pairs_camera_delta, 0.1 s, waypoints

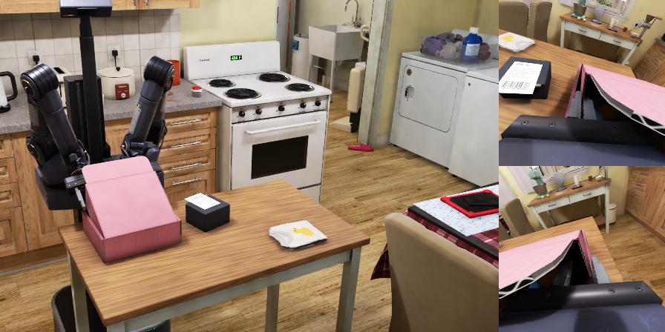R -530 126 1783, 44 71 -55, -89 28 -35, 37. L -336 87 1892, 46 70 -54, -79 6 -60, 3. Base. Camera 943, 3 -92 -38

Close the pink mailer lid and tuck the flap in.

R: position x=+0 y=+0 z=+0 rotation rx=+0.5 ry=-0.1 rz=+0.2 | L: position x=+4 y=+2 z=-5 rotation rx=+0.2 ry=-0.2 rz=+0.4 grip=+2 | base forward=-5 left=+0 turn_left=+0.0
